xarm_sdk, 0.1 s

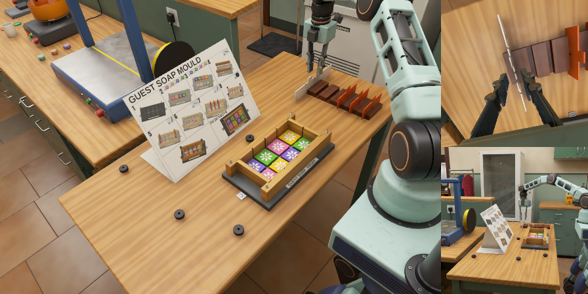R 542 -435 91, -1 0 -100, -100 0 1, 29. Base. Camera -33 522 774, 56 -44 -70, -69 -72 -10
arm.set_servo_cartesian([541.9, -434.9, 91.3, 179.7, 0.1, -89.9])
arm.set_gripper_position(179)
base.move(0.0, 0.0, 0.0)

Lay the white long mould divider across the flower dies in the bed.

arm.set_servo_cartesian([541.9, -434.9, 63.3, 179.7, 0.1, -89.8])
base.move(0.0, 0.2, 0.0)
